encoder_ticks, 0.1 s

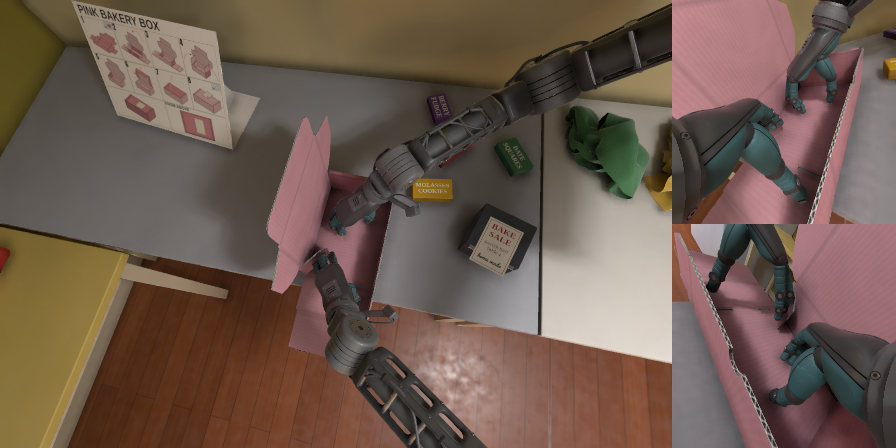R joints 40 2 -54 69 24 -56 14, 584 92 798, 1 0 -100, 80 59 1, 50, tips 15 14 125, 21 80 125, 4 79 125, -12 80 122. L joints 49 53 -71 82 102 -34 -32, 577 227 816, -3 -24 -97, -74 66 -14, 96, tips 15 12 123, 21 -106 124, 4 -106 126, -12 -106 122. Torso joints 607. Base. Camera 502 321 1545, 17 -28 -95, -96 -27 -9
2498,2071,1429,2831,2316,1407,2209,50,15,14,125,21,80,125,4,79,125,-12,80,122,2602,2650,1243,2985,3212,1660,1679,96,15,12,123,21,-106,124,4,-106,126,-12,-106,122,607,0,0,2048

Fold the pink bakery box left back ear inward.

2495,2071,1428,2832,2314,1411,2210,50,15,15,124,21,80,125,4,79,125,-12,80,122,2603,2684,1257,2967,3252,1601,1627,96,15,13,124,21,-106,124,4,-106,125,-12,-107,122,607,0,0,2048
